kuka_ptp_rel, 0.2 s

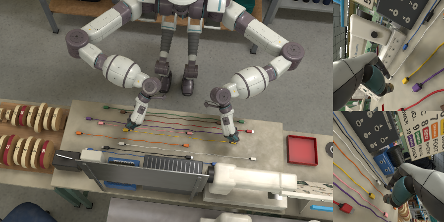R joints 135 40 -97 111 45 -100 60, 796 -192 108, 7 -54 -84, 99 -3 10, 8, tips 22 38 153, 24 78 155, 8 54 93. L joints 130 58 -93 114 38 -93 48, 787 372 90, 5 58 -81, -99 -7 -10, 8, tips 21 -38 154, 24 -79 155, 9 -54 93. Torso joints 274. Base. Camera 1466 73 1757, -42 -4 -91, -13 99 1

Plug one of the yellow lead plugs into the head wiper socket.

R: PTP_REL {A1 -1.22, A2 0.19, A3 -1.62, A4 0.50, A5 -2.44, A6 0.24, A7 0.49}
R: GRIP(7.7)
L: PTP_REL {A1 -0.84, A2 -0.15, A3 -0.46, A4 -0.33, A5 -0.81, A6 0.65, A7 0.60}
L: GRIP(8.2)
